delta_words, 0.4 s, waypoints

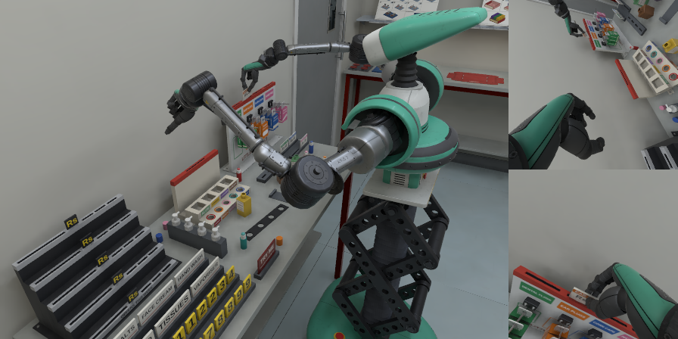R -45 518 1562, -21 98 5, -83 -21 52, 0, tips 15 38 124, 24 52 126, 7 53 125, -10 43 56, -22 41 51. L -242 425 971, -69 72 10, -15 -1 -99, 24, tips 15 -20 124, 15 -74 126, 6 -43 74, -10 -40 66, -21 -39 59. Base. Camera 1675, -2 51 86, 100 3 0

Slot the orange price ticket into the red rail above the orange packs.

R left 10 down 2 away 1 tipnear 4 tipright 7t502511496i499494498m499494497r500500500l501499501 L right 0 open 1t500500500i500500499m500499500r500500499l500500500 B500500500
